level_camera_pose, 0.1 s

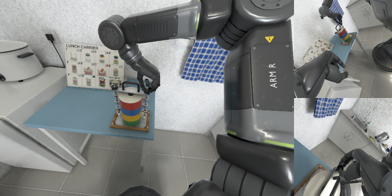R 21 248 341, -1 100 1, 100 1 6, 12, tips 14 34 124, 24 60 125, 6 63 127, -10 40 65, -22 39 60. L -457 179 17, 1 100 0, -70 1 -72, 5, tips 15 -32 124, 15 -62 126, 6 -43 74, -10 -40 66, -22 -39 59. Base. Head -31 35. Camera 1281, 5 67 74, 100 -8 0
R505562335499600501600501506012t500500500i500500500m500500500r500500500l500500500 L386545254501600500430501428005t500500500i500500500m500500500r500500500l500500500 B500500500 E500500

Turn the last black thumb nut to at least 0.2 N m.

R505561335500600500600500508032t503486501i500513500m500505497l500500499 L386545254501600500430501428006r500500501l500501500
